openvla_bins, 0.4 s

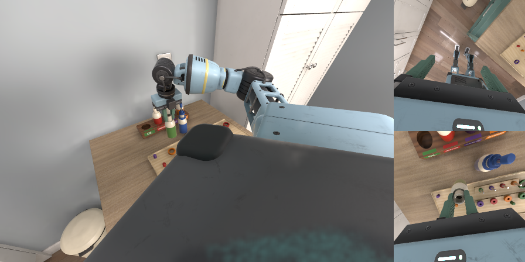R -125 -62 617, -7 67 74, 81 -39 43, 23. L -318 145 59, 0 74 67, 50 -58 65, 110. Base. Head -60 42. Camera 1420, 0 -74 -67

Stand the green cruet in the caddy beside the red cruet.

60 103 155 128 128 128 1 128 128 128 128 128 128 255 128 128 128 128 128
